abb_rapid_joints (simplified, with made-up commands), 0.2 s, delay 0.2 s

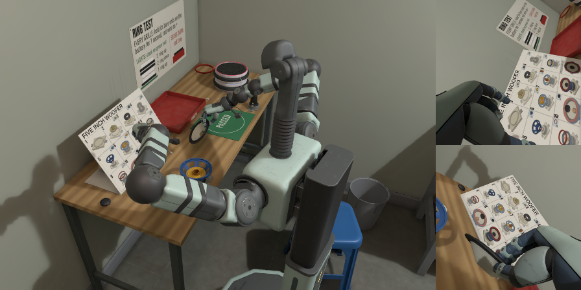R joints 153 57 14 118 6 -6 -74, 512 -232 188, 25 19 -95, 73 61 32, 0, tips 14 33 104, 20 44 105, 6 44 104, -8 36 46. L joints 147 47 54 123 38 13 -46, 528 132 308, 42 -8 -91, -79 47 -40, 45, tips 13 0 104, 13 -78 105, 5 -37 63, -8 -34 55. Torso joints 689. Base. Camera -289 823 1089, 46 -65 -61, -82 -58 1
T_ROB_R: MoveAbsJ [153.5,57.4,13.5,117.8,5.9,-6.3,-73.7], v10, fine, tool0;
T_ROB_R: g_MoveTo 0.0;
T_ROB_R: Set_thumb [13.6,32.7,103.5];
T_ROB_R: Set_index [20.3,43.7,104.9];
T_ROB_R: Set_middle [5.6,44.2,104.2];
T_ROB_R: Set_ring [-8.3,36.0,46.4];
T_ROB_L: MoveAbsJ [146.9,47.2,53.9,122.5,38.4,12.8,-46.1], v10, fine, tool0;
T_ROB_L: g_MoveTo 44.6;
T_ROB_L: Set_thumb [13.0,-0.4,104.4];
T_ROB_L: Set_index [12.9,-78.3,105.4];
T_ROB_L: Set_middle [5.0,-36.8,62.7];
T_ROB_L: Set_ring [-8.2,-33.8,55.5];
Set_torso [688.7];
Set_base [0.0,0.0,0.0];

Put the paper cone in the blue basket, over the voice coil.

T_ROB_R: MoveAbsJ [147.8,49.9,21.1,121.4,3.0,-10.8,-75.4], v300, fine, tool0;
T_ROB_R: Set_thumb [14.1,40.6,101.0];
T_ROB_R: Set_index [19.0,39.2,102.6];
T_ROB_R: Set_middle [4.7,39.8,102.3];
T_ROB_R: Set_ring [-8.2,36.0,46.3];
T_ROB_L: MoveAbsJ [146.8,47.3,53.9,122.6,38.3,13.0,-46.2], v10, fine, tool0;
T_ROB_L: g_MoveTo 44.4;
T_ROB_L: Set_thumb [12.9,-0.1,105.0];
T_ROB_L: Set_index [13.0,-78.4,105.7];
T_ROB_L: Set_middle [5.0,-36.8,62.8];
T_ROB_L: Set_ring [-8.2,-33.8,55.8];
Set_torso [690.0];
Set_base [0.0,-0.1,0.0];
